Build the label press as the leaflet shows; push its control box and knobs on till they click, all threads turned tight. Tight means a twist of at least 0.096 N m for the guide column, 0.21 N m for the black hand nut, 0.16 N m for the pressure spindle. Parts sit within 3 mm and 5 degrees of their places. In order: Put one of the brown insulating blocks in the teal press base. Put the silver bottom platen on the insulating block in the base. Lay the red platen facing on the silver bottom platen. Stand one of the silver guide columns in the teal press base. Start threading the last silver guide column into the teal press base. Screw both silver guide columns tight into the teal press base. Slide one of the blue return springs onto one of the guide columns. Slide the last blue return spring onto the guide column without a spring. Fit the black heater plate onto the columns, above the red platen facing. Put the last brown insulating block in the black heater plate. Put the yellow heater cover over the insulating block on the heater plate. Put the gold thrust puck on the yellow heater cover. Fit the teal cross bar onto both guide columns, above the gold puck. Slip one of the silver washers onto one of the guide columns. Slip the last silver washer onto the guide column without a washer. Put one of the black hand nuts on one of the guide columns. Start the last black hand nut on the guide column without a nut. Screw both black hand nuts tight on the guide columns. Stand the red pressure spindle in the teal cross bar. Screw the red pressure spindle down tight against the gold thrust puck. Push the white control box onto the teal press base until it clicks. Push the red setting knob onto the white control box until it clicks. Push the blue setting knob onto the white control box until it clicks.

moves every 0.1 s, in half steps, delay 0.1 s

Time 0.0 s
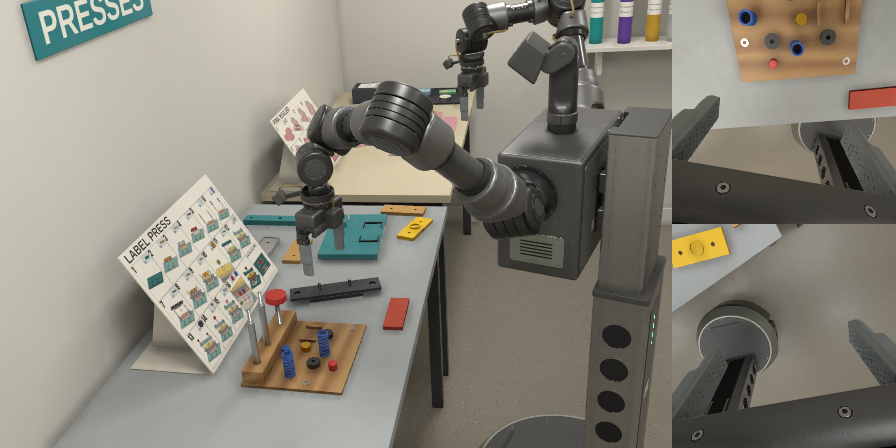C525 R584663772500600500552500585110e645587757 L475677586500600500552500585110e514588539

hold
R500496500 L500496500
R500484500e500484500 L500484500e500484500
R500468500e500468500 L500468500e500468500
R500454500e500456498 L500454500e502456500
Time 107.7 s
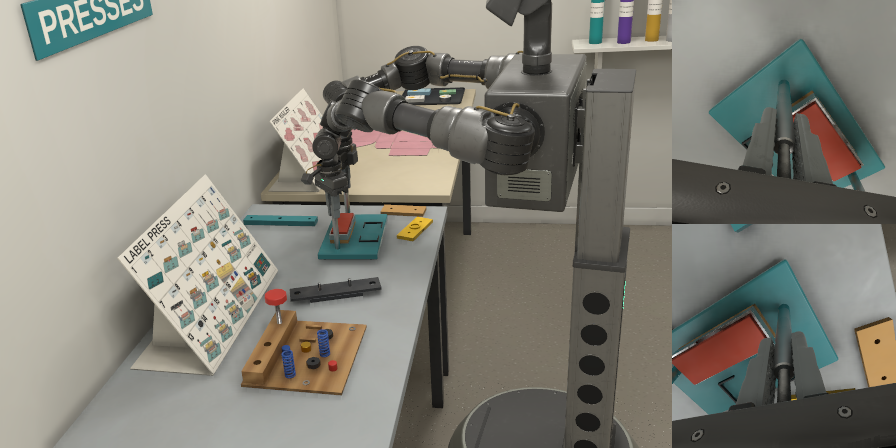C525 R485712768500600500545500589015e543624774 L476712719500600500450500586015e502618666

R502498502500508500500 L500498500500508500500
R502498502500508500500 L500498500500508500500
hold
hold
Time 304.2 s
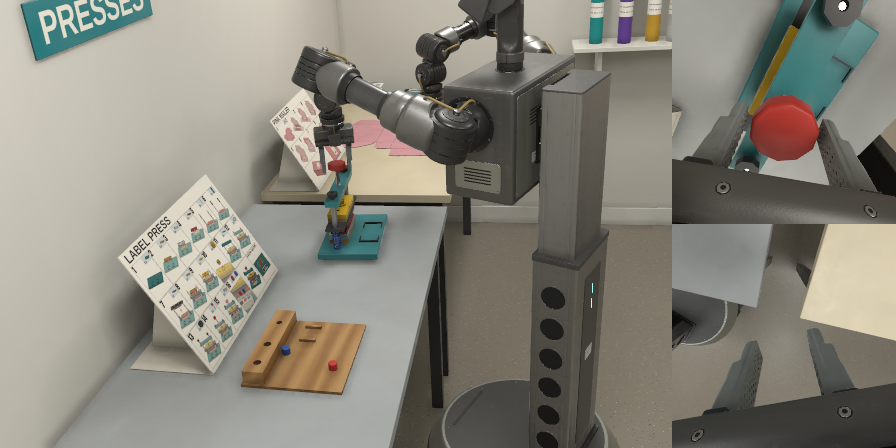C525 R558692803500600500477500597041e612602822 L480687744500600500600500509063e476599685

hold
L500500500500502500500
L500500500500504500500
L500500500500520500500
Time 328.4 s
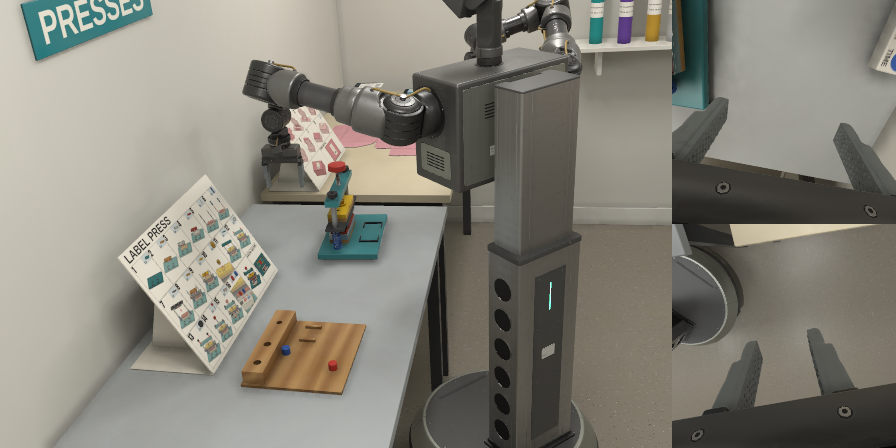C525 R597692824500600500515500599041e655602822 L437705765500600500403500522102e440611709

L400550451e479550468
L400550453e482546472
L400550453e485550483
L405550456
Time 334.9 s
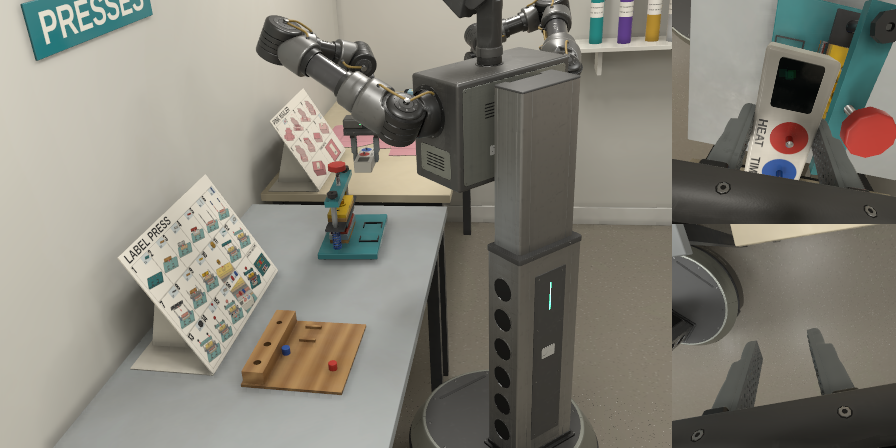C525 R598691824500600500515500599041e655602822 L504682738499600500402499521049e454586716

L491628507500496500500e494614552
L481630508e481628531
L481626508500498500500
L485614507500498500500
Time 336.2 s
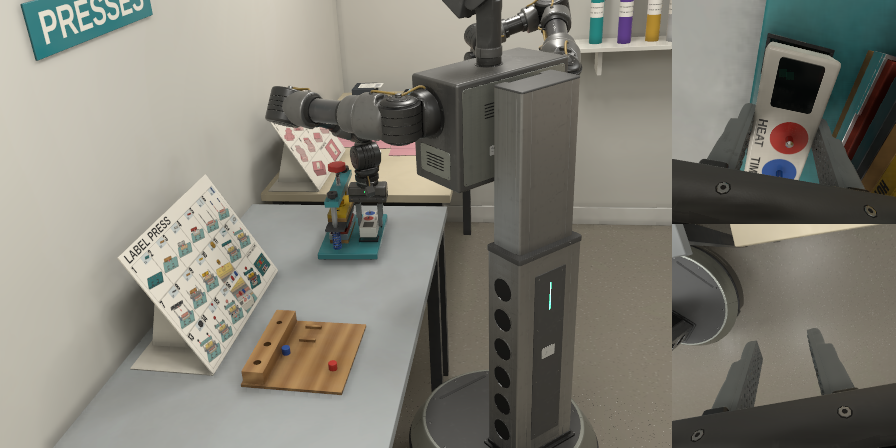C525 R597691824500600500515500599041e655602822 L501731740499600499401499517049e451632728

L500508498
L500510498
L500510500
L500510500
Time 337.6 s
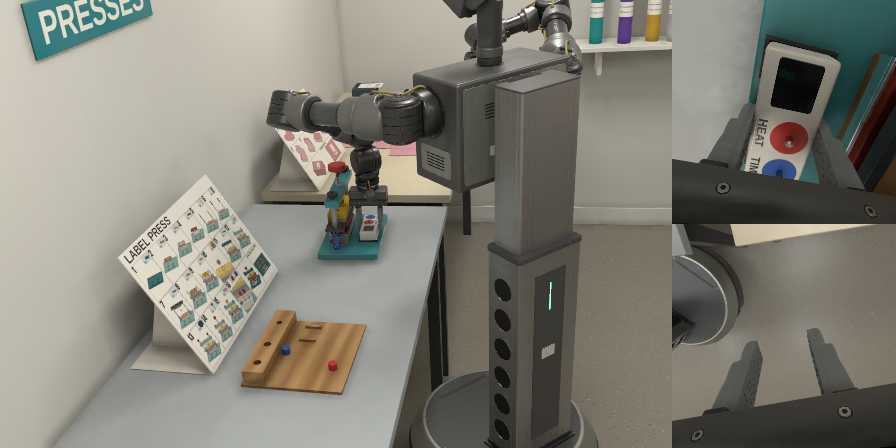C525 R597691823500600500515500599041e655602822 L501734740499600499401499517049e451635728

hold
hold
hold
L500514500
L500508500
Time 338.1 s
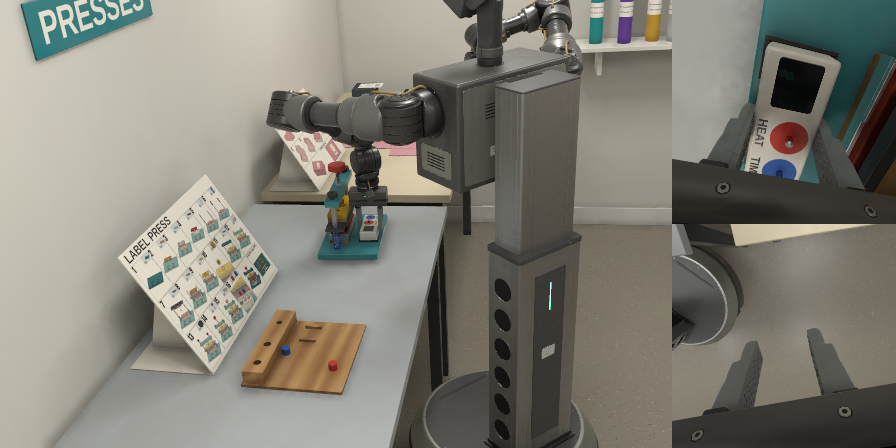C525 R598691823499600500515500599041e655602822 L501735740499600499401500517049e451635727

L500502500
L500496500
L500494500
hold
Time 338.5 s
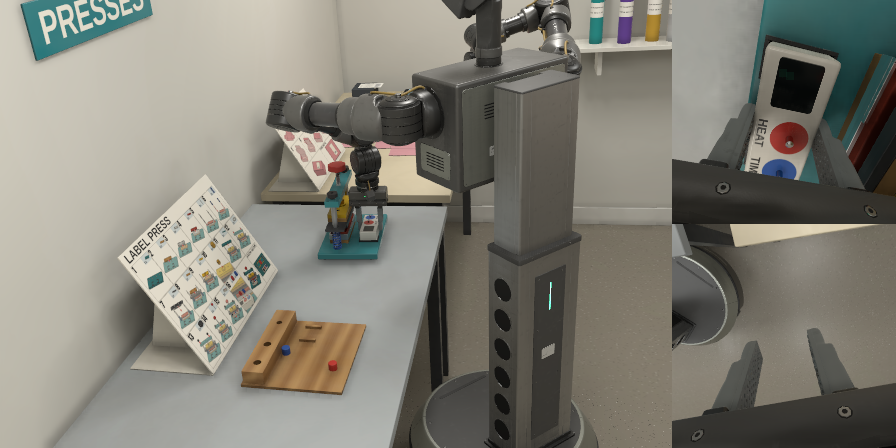C525 R597691824500600500515500599041e655602822 L501735740499600499401500517049e451635728

hold
L500498500
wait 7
L500500500500500500513
hold
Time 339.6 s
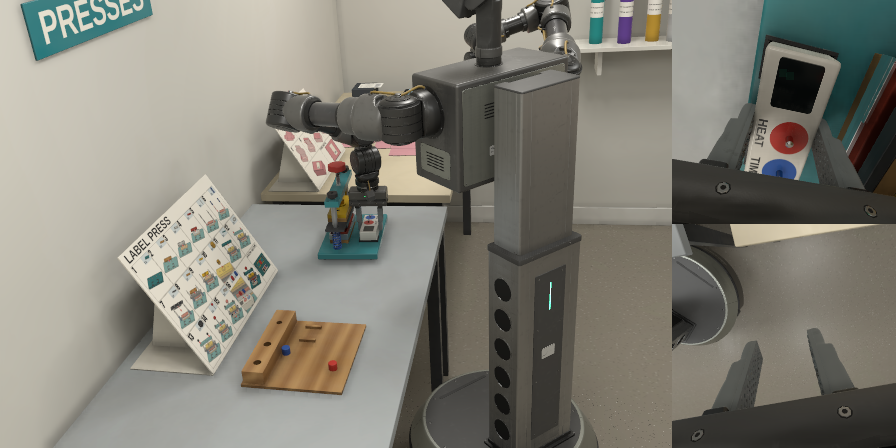C525 R597691824500600500515500599041e655602822 L501735740499600499401500517049e451635727

hold
hold
L500496500
L500484498
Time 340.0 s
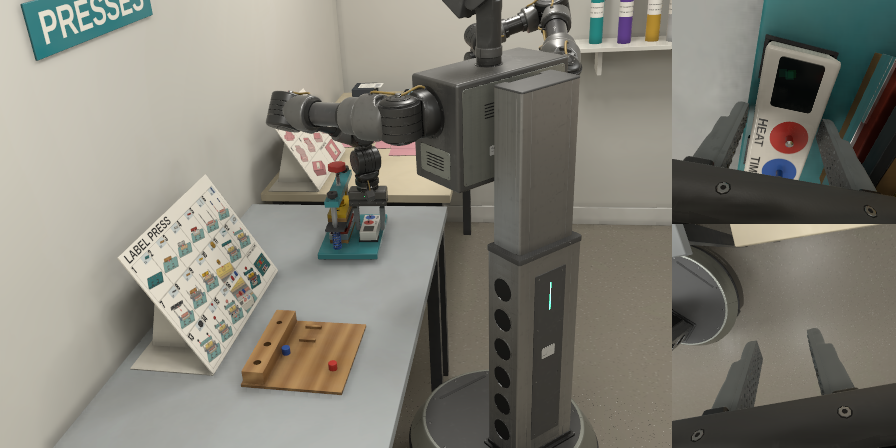C525 R597691824500600500515500599041e655602822 L501735740499600499401500517062e451635727

L500468498
L500448498
L500430500
L500408500
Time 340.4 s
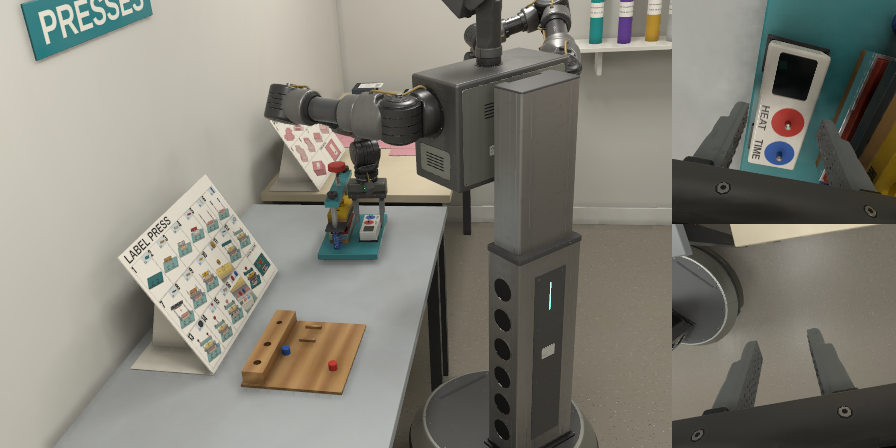C525 R597691824500600500515500599041e655602822 L501726740499600500401500517062e450630727

L500392498e501400486
L500382498e500388476
L500378498e503388466
L498376496e504390454
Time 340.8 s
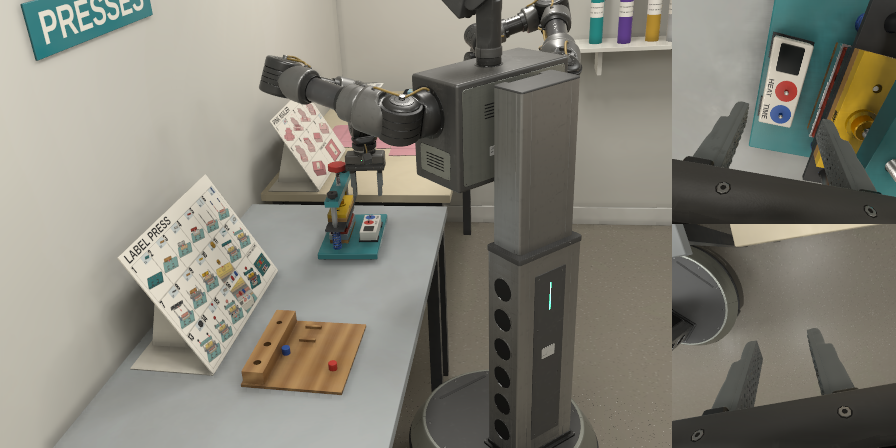C525 R597692824500600500515500599041e655602822 L501707740499600500401500517062e450610724

L495376494498502500500
L481382484
L462390475
L434420454e470446379
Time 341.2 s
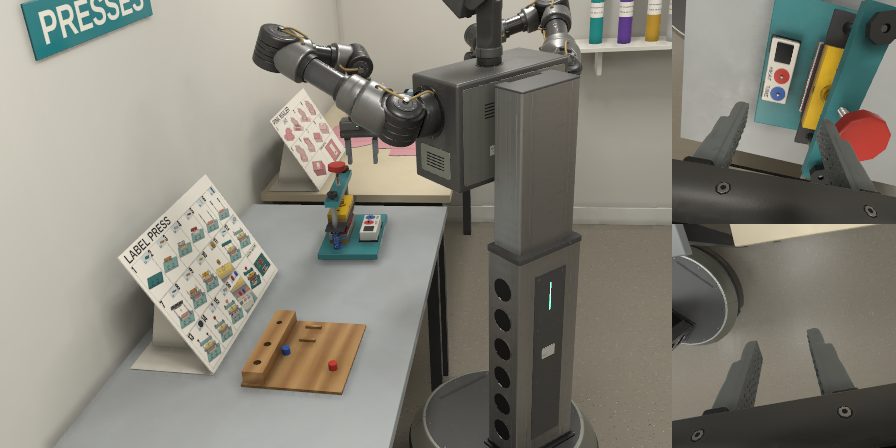C525 R597692824500600500515500599041e655602822 L499678738499600500402499518062e450589712

L413452440e463468364
L399482433e462494362
L398506431500502500500e463516370
L404530430500504500500e462542386
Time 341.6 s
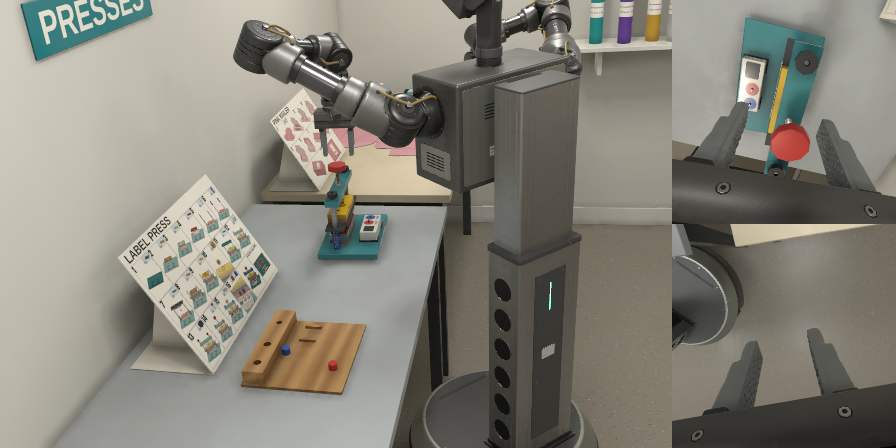C525 R597691824500600500515500599041e655602822 L483669727500600500402500518062e443582685

L415550433500506500500
L433578436500510502500
L451598444498514502500
L460606446498516502500
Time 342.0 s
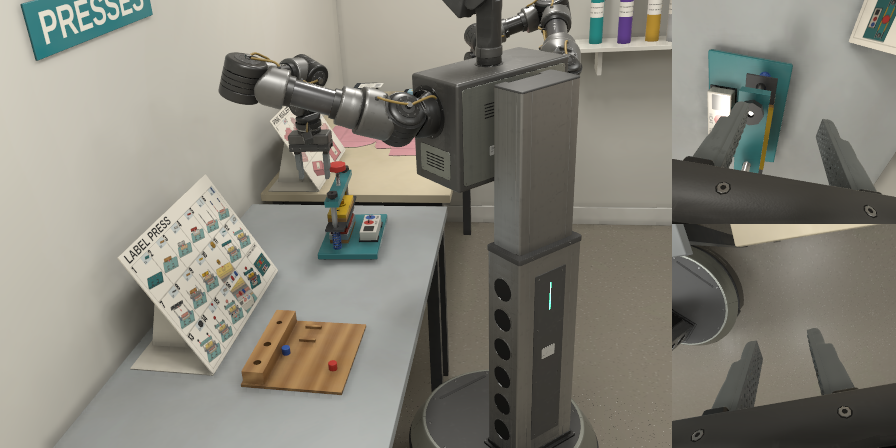C525 R597691824500600500515500599041e655602822 L466679713500600500403500522062e435594663

L461604444500518502500
L459598438502518502500
L455592434502518500500
L457580436500516500500
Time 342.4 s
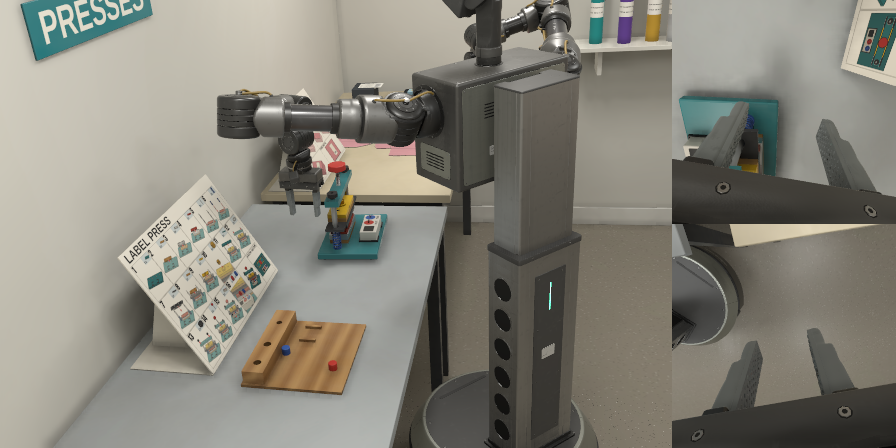C525 R597692824500600500515500599041e655602822 L456703700500600500407500536062e431613651

L462564449500514502500
L475542466500510502500
L486524479500506500500
L493510491
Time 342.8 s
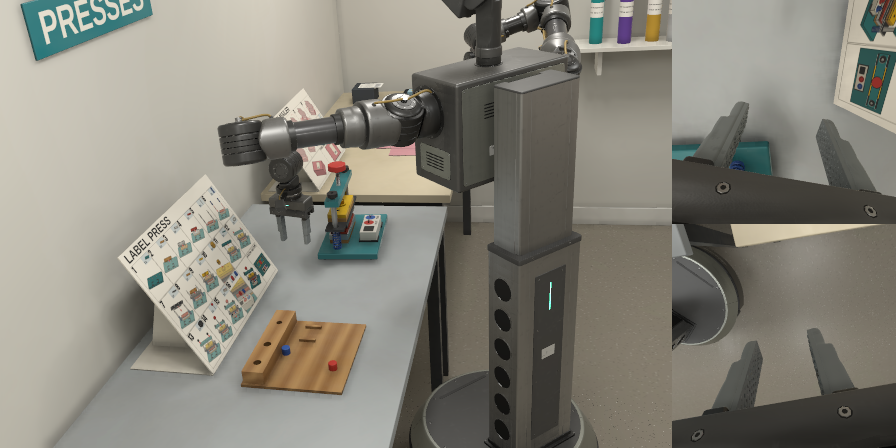C525 R597691824500600500515500599041e655602822 L449715690500600500410500544062e433624637

hold
hold
hold
hold
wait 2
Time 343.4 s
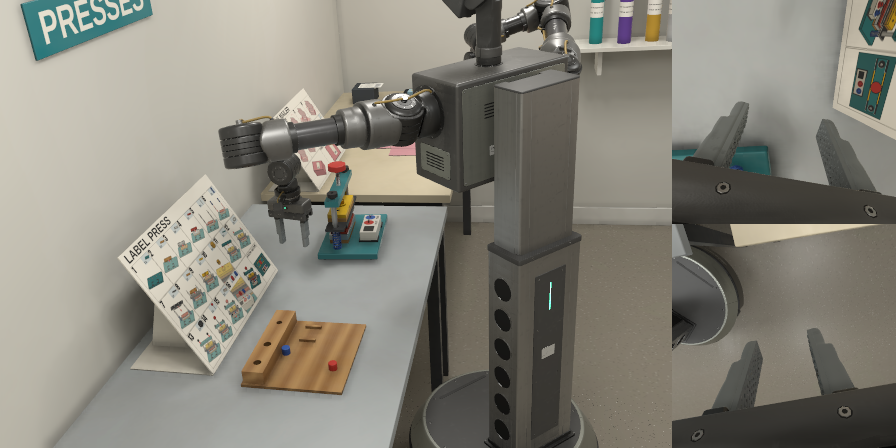C525 R597691824500600500515500599041e655602822 L449716689500600500411500545062e434625636

L502498502
hold
hold
hold
B500500501
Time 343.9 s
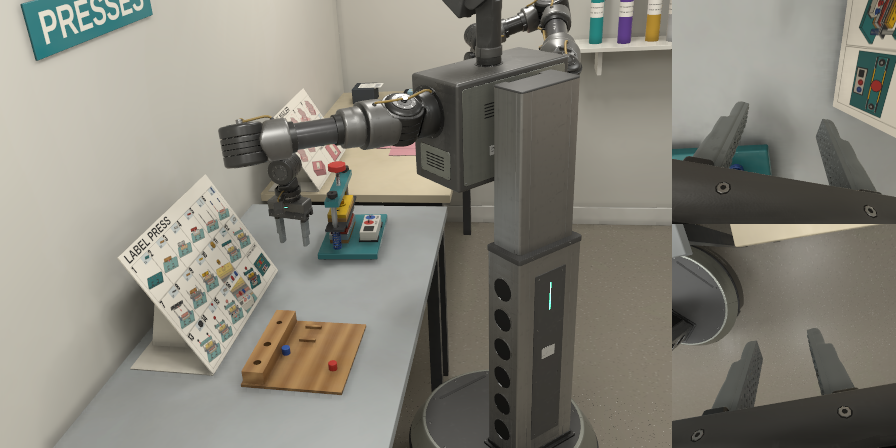C525 R597691824500600500515500599041e655602822 L449716690500600500411500545062e433625636

B499500509
B497500523
L500502496 B494500539
R496498496 L499502494 B492500551
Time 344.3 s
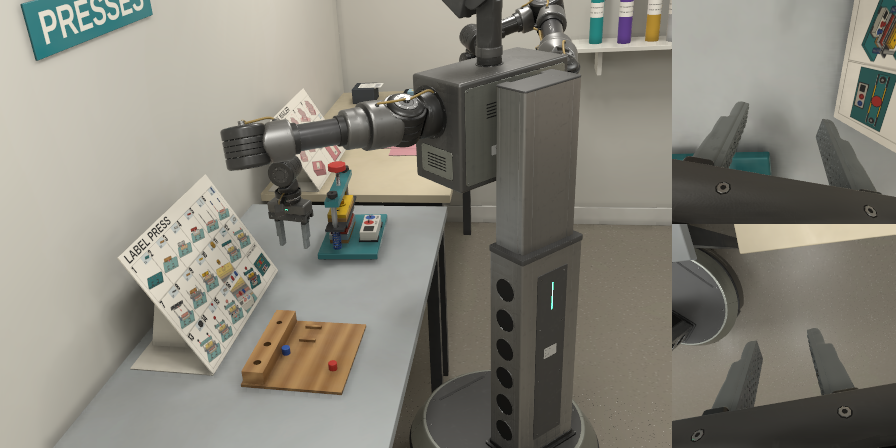C525 R592692824499600500510500599041e651602823 L449716683500600500409500541062e435625631

R496498496 B491500562
B490499570
L500500498 B489499574
R500500500 B489499574
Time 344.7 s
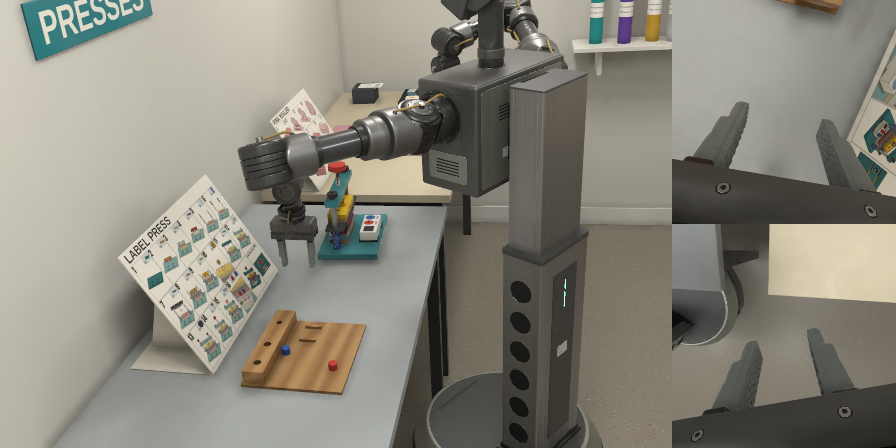C525 R568692818500600500492500600041e628602829 L454716653500600500403500523062e449625602

B490499569
B491499563
L500498502 B492499553
L500498504 B494500541
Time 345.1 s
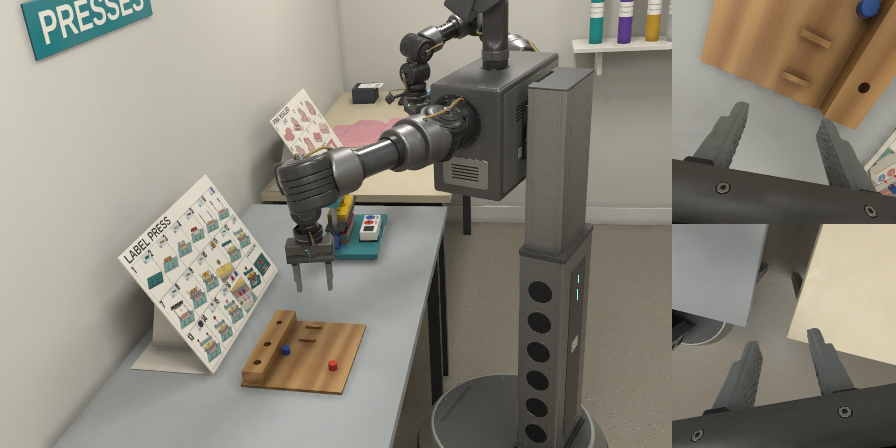C525 R544691808500600500472500596041e599602830 L466716623500600500400500503062e472626571

R502500504 B496500526
R504500504 B498500512
L500500504
hold
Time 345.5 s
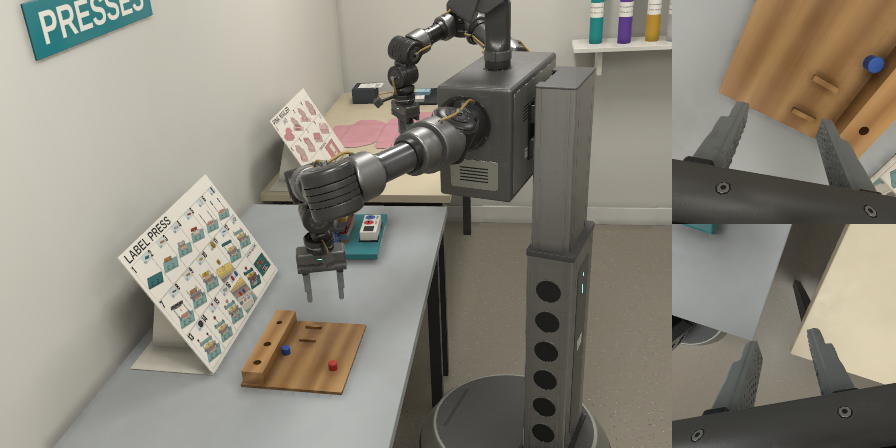C525 R536691803500600500465500594041e588602829 L471716614500600500400500496062e484626560

hold
R500500500
hold
hold
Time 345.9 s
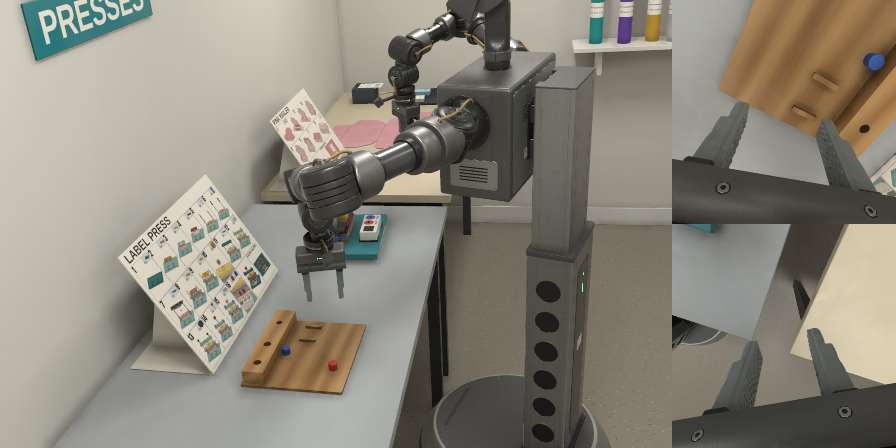C525 R537691804500600500465500594041e588602830 L471716615500600500400500496062e483625560

hold
L501502492500500500471
L502506478
L504512458
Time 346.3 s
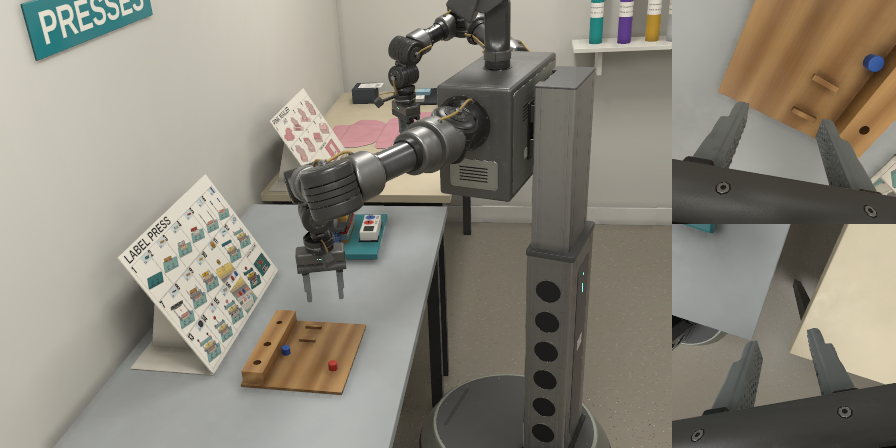C525 R537692804500600500465500594041e588602830 L471716614500600500400500497062e483626560

L503518440
Re502500500 L505524418500502500500e577532446
L506528404e585524445
L509528396e583504451
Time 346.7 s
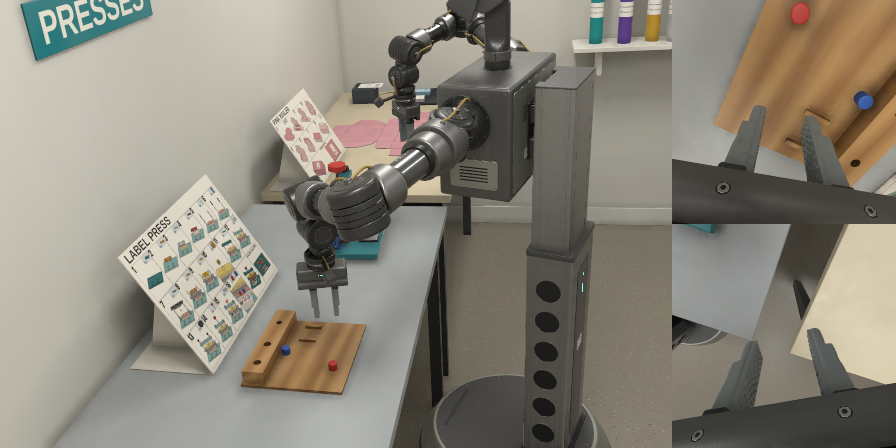C525 R537691804500600500465500594041e588602830 L472721600501600500400501497033e495632551

L506530406
L504536430
L501544460500502502500
L500540482
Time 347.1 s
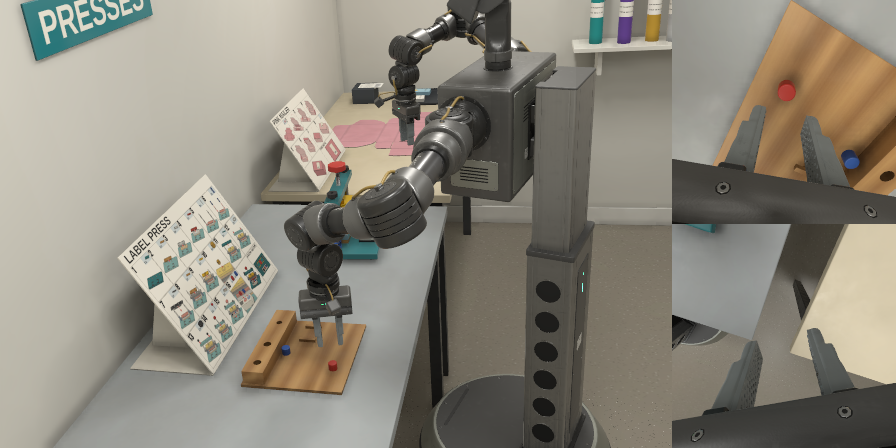C525 R537691804500600500465500594041e588602830 L473728582500600500400500498033e509632543

L501528494
L500514498
hold
hold
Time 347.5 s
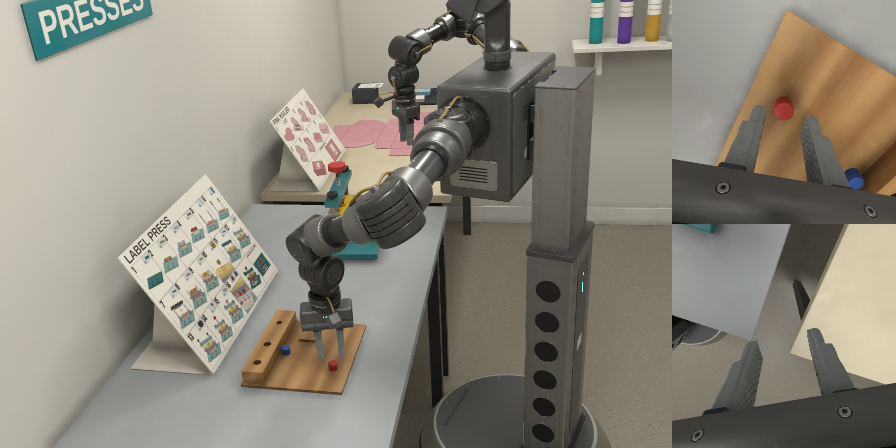C525 R537691804500600500465500594041e588602830 L473733581500600500400500498033e509632543

hold
L500508502
L500516502
L500526502500498500500
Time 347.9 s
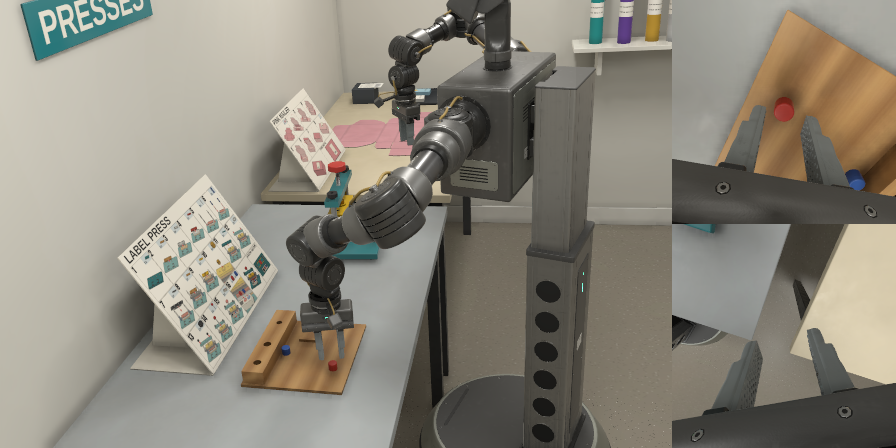C525 R537691804500600500465500594041e588602830 L473734581500600500400500498033e509632543

L500532502
L502530500
L500520500
L500510500
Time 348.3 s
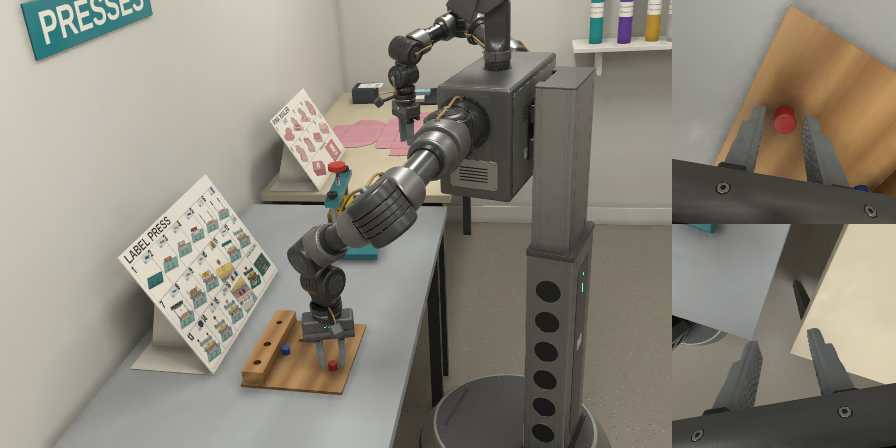C525 R537691804500600500465500594041e588602830 L473740581500600500400500497033e505633545

hold
hold
hold
L500498500500500500467
hold
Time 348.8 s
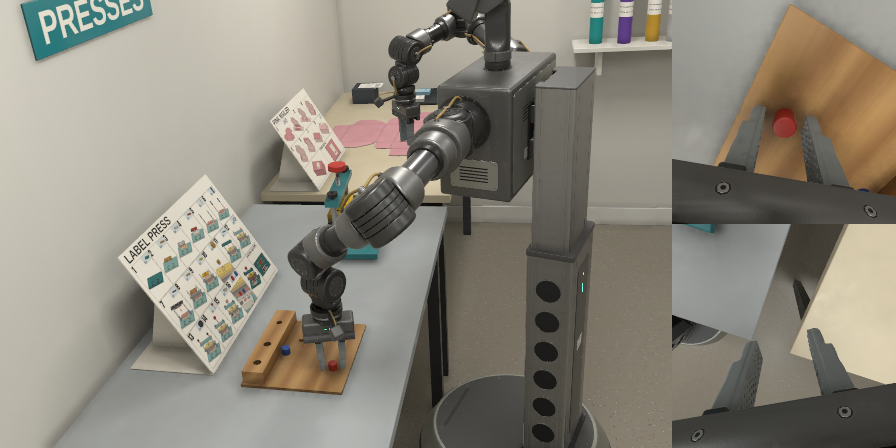C525 R537691804500600500465500594041e588602830 L473741581500600500400500497033e504633546

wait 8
L500502498
hold
hold
hold
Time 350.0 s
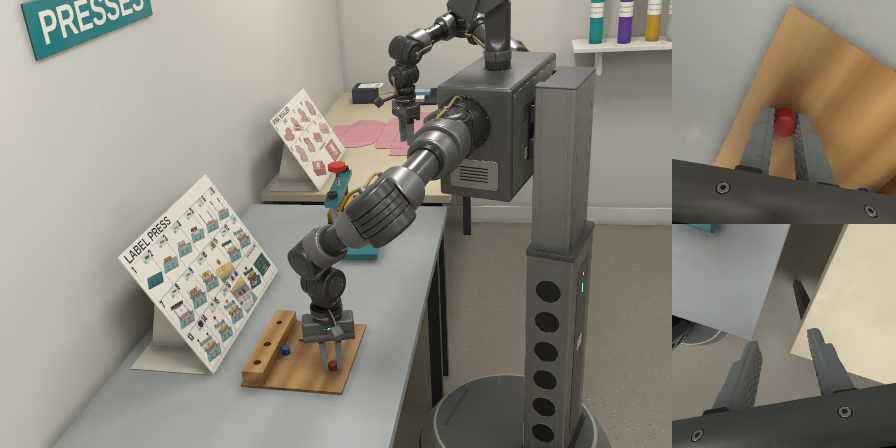C525 R537691804500600500465500594041e588602830 L473741581500600500400500497018e505633546

L500488498
L502474502500502500500
L506458525500506500500
L512450551500510500500
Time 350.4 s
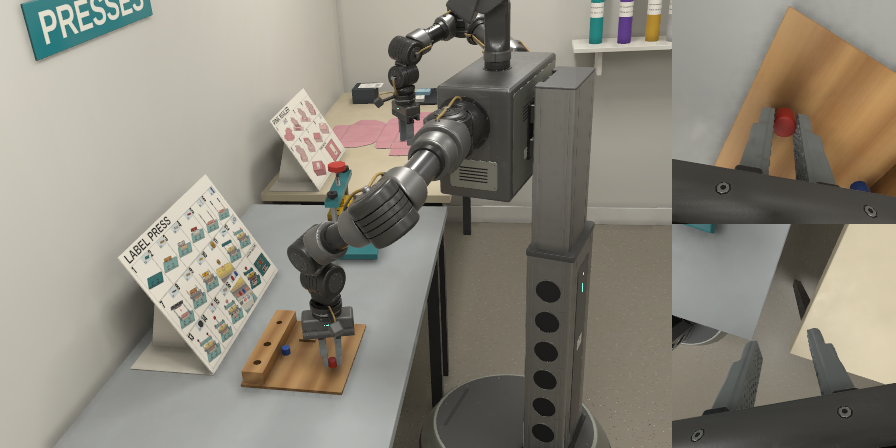C525 R537691804500600500465500594041e588602830 L473737581500600500400500498018e506632545

L519460586500518498500
L525478611500526498500
L527488625500528500500
L529490627500528500500
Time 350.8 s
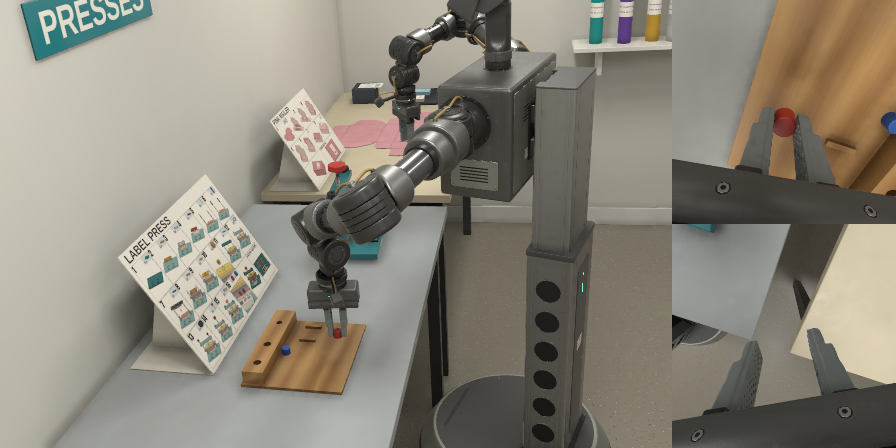C525 R537691804500600500465500594041e588602830 L477730597500600500401500510018e498632549

L531488627500528498500e379502604
L531486625500528498500
L529486625500528500500
L531488627500528500500
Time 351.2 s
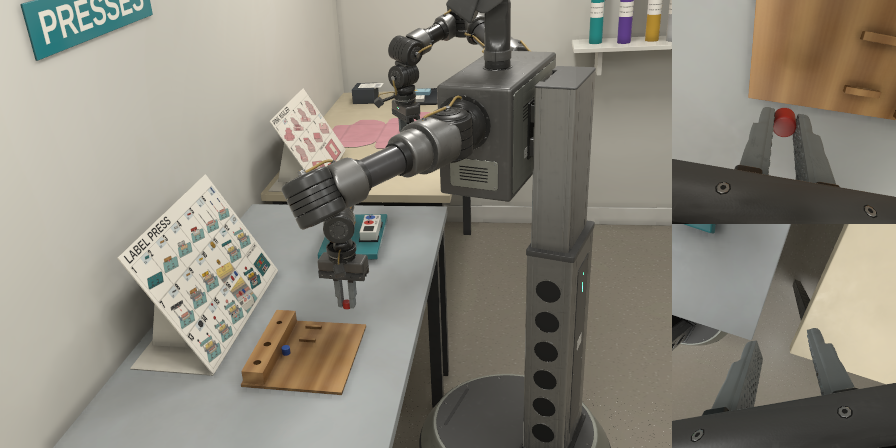C525 R537691804500600500465500594041e588602830 L484728627500600500405500533018e474633570

L529488627502528500500e415500671
L531486627502528498500e436488681
L531486627500528498500e452472689
L529486625500528500500e472470682
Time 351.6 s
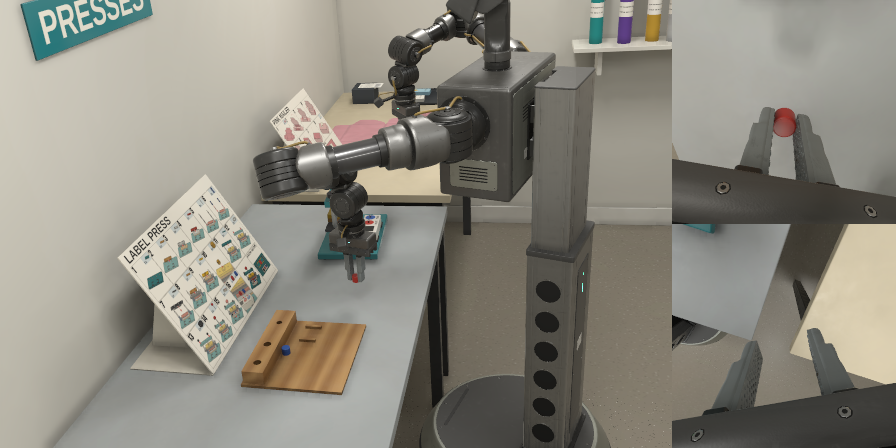C525 R537691804500600500465500594041e588602829 L490725653500600500414500551018e456633606

L530488623500528500500
L531486627500528500500
L529486625500528500500
L529486625502528500500
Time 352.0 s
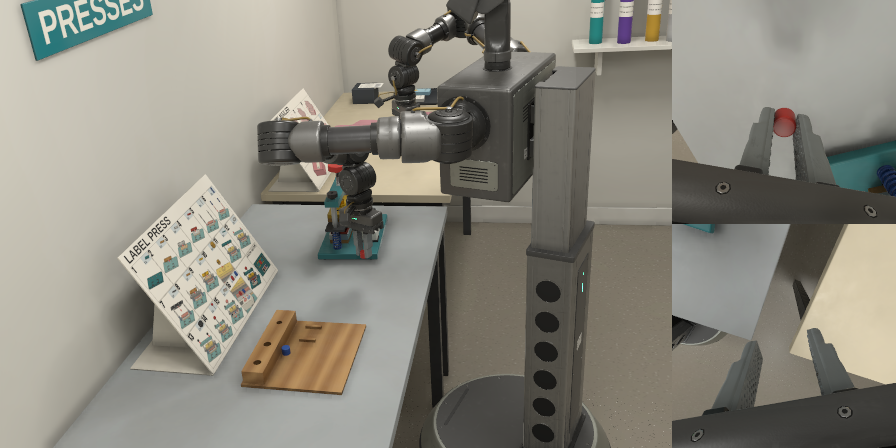C525 R537691804500600500465500594041e588602829 L496722680500600499426501568018e453628642

L530488623502528500500e532486613
L527488627502528500500e541486610
L521488626500528500500e542488598
L515490626500528500500e548490592
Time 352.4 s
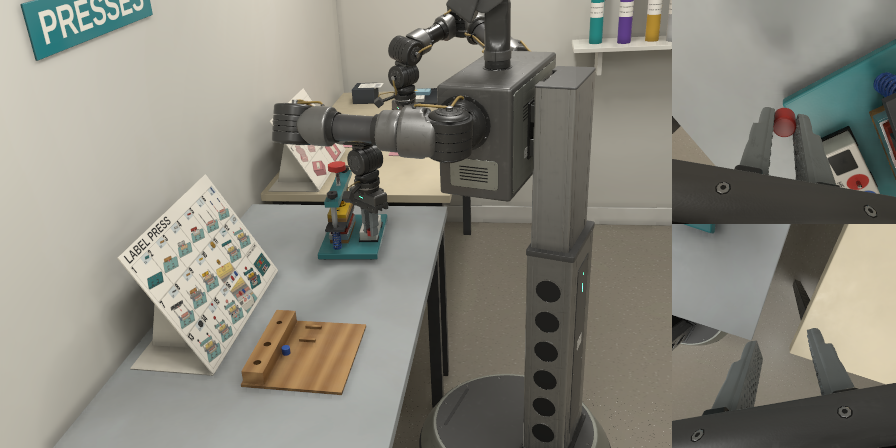C525 R537692804500600500465500594041e588602830 L502720706500600499442500581018e460626667

L503494627502528500500e549492583
L491500626502526500500
L487510607502524500500
L489518583502518500500
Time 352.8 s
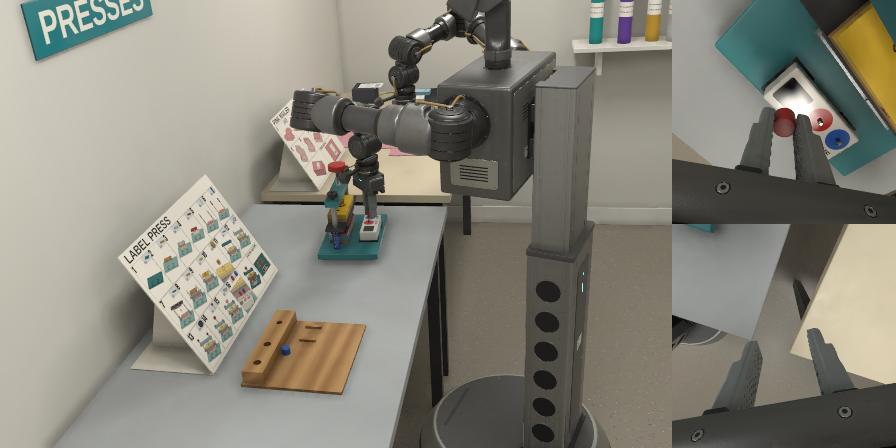C525 R537692804500600500465500594041e588601830 L502719733500600499459501591018e470624686

L492526547502510500500
L494528518502504500500
L498520500
L498508498
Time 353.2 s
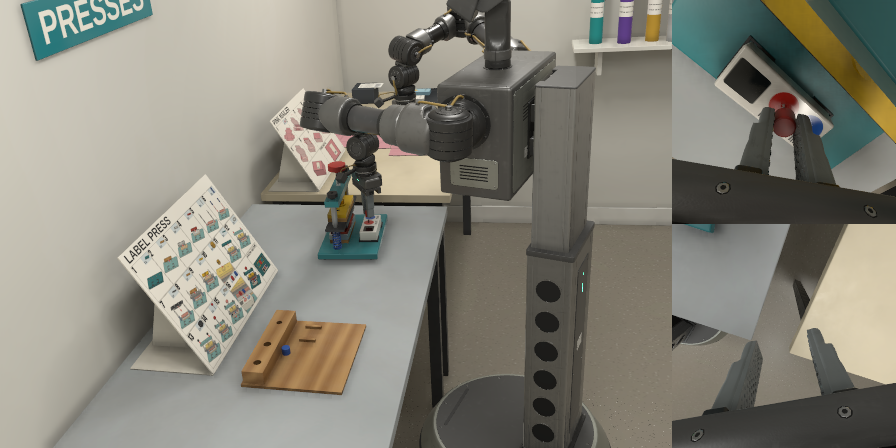C525 R537692804500600500465500594041e588601830 L501724742500600500465500594018e476627693

hold
hold
hold
L500502498
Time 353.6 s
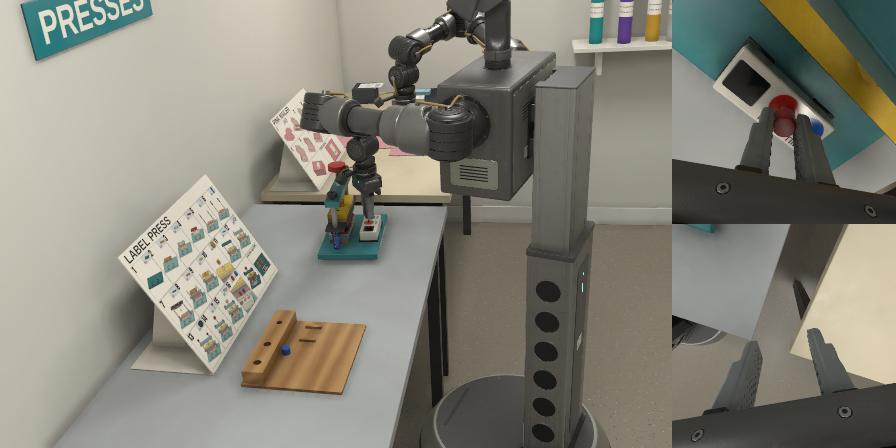C525 R537691804500600500465500594041e588601830 L501725742500600500465500594018e476628693

L498506498
L498510498
L500510500
L500510500
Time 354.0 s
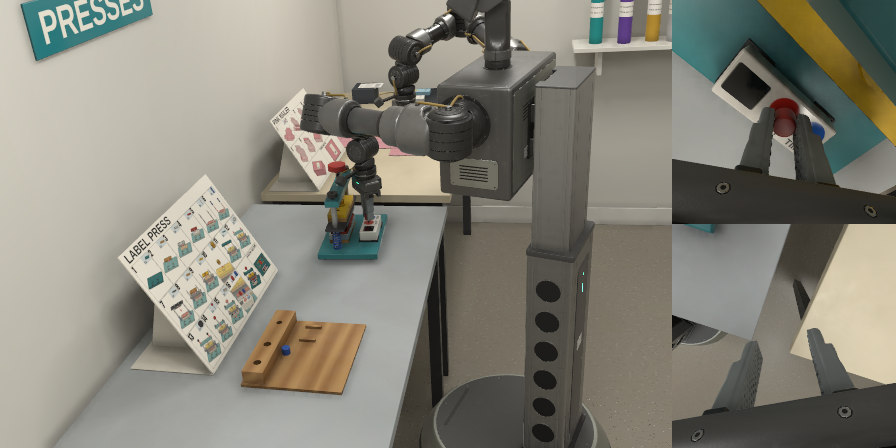C525 R537691804500600500465500594041e588601830 L500726741500600500465500594018e476629693

L500510500
L500510500
L500514500
L500514500
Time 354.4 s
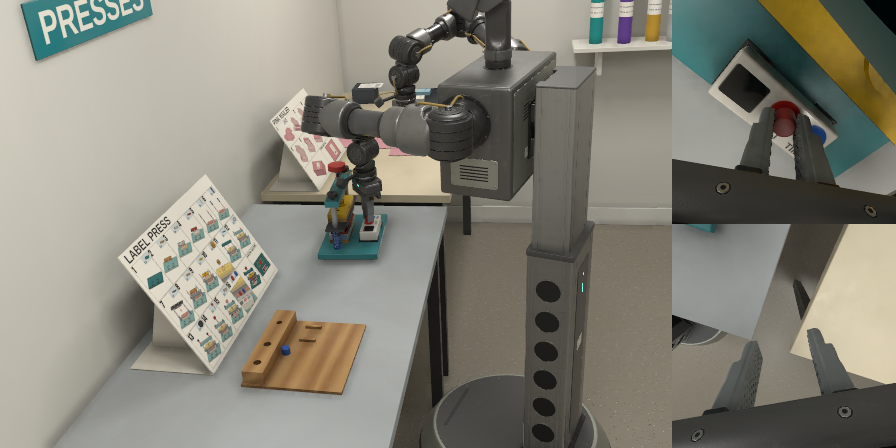C525 R537691804500600500465500594041e588601830 L501728741500600500465500594018e476630693

L500512500
L500516500
L500518500
hold
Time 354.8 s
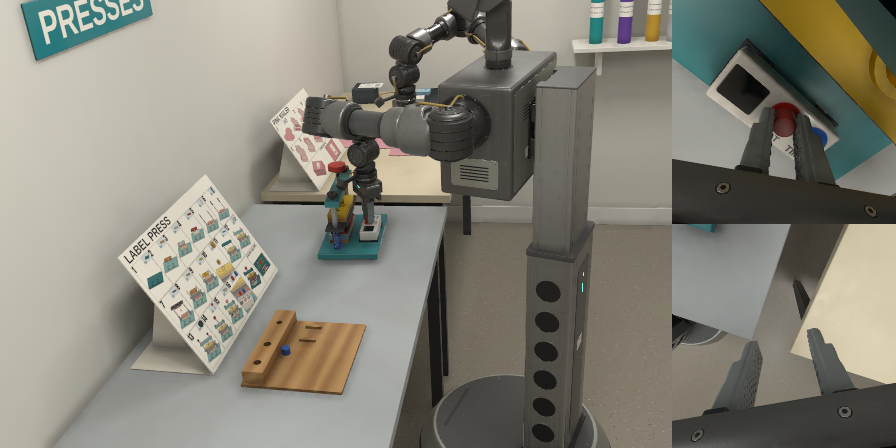C525 R537691803500600500465500594041e588601830 L501729741500600500465500594018e476631693

hold
L500512500
L500506500
L500502500
L500496500500500500500
hold
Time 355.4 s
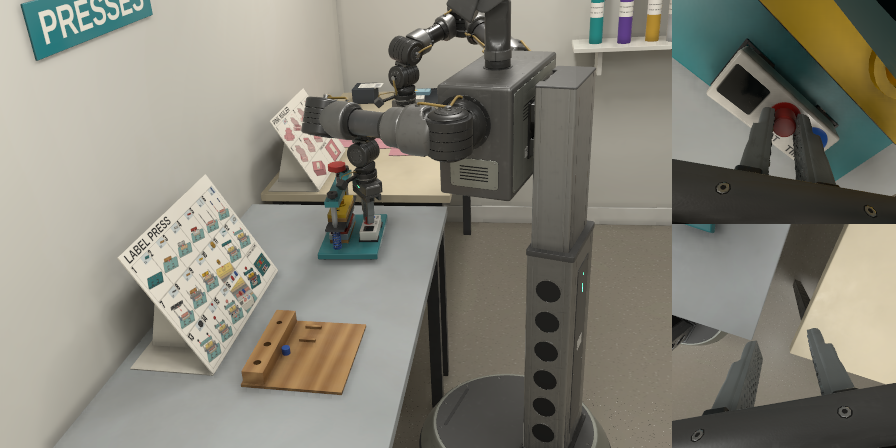C525 R537692804500600500465500594041e588602830 L501729741500600500465500594018e476631694

hold
L500496500500500500514
hold
hold
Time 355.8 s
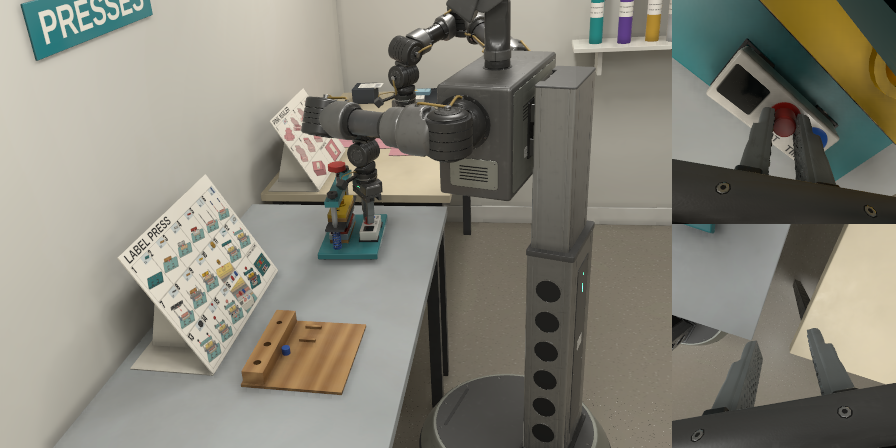C525 R537691804500600500465500594041e588601830 L501729741500600500465500594023e477631694

hold
L500498498
L500488500
L500474496
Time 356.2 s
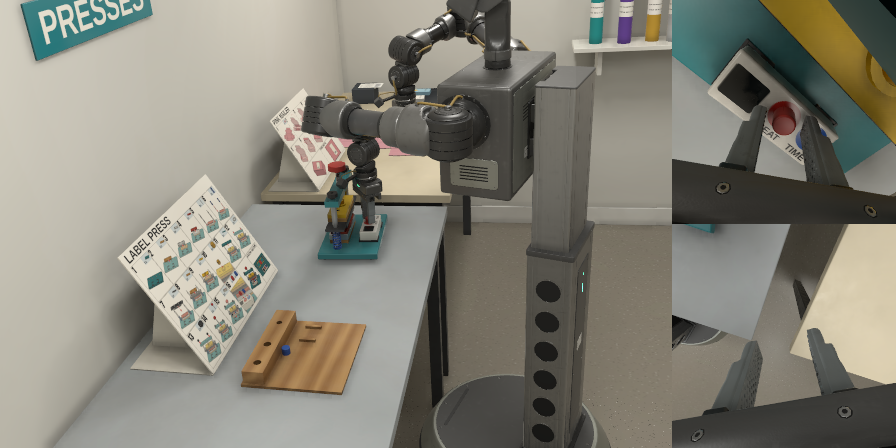C525 R537691804500600500465500594041e588601830 L501728741500600500465500594032e477630694

L502460476500496500500
L506454448500488500500
L509470414500480500500
L512490387500474500500
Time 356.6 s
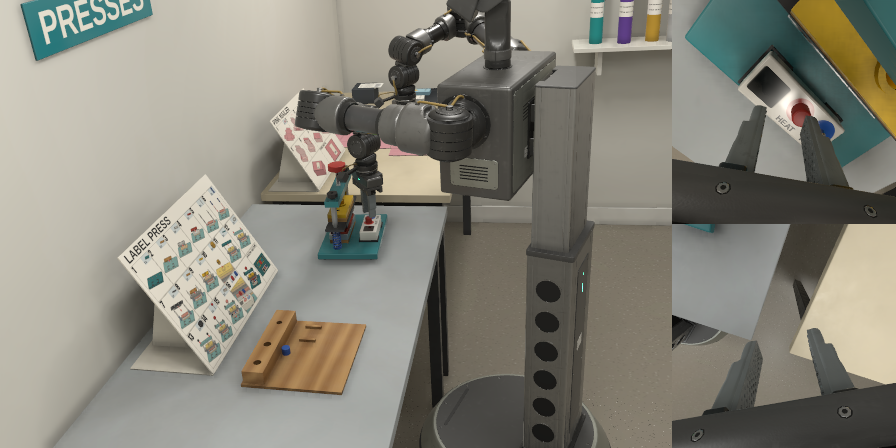C525 R537692804500600500465500594041e588601830 L501721737500600500462500592032e473625690

L513502373500472498500
L511504368500468498500e460490428
L499504369498460500500e464478429
L487504372498452500500e463488417
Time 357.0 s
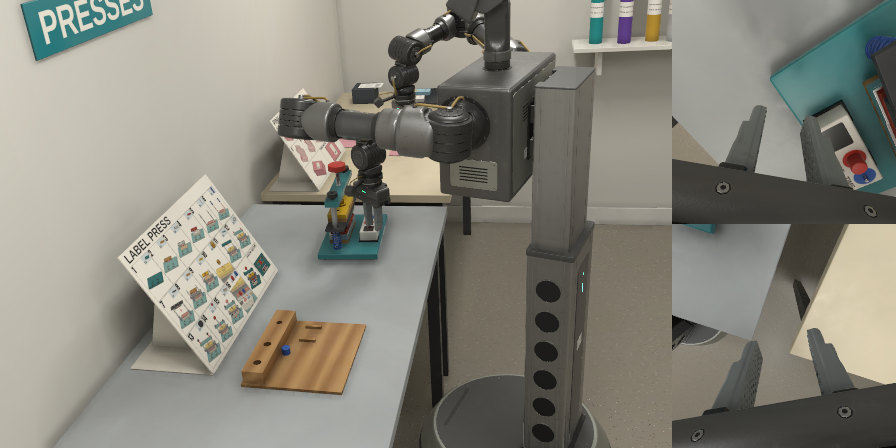C525 R537692804500600500465500594041e588602830 L504720708500600501441499581032e463625675

L468506377498440500500e457498394
L450510381498432498500e461506374
L435512390500426498500
L431514396500422500500
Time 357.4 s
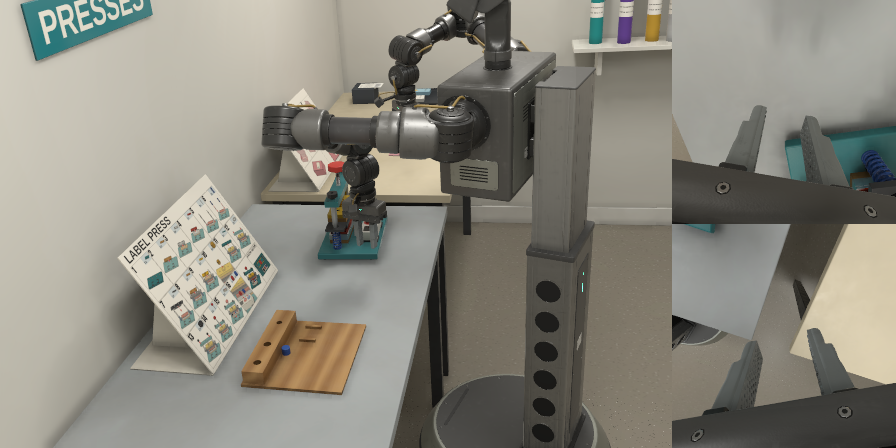C525 R537691804500600500465500594041e588602830 L498721686500600500415500553032e455623653

L430512402498422500500
L430510402498422500500
L432510398500422502500
L435512394500424502500
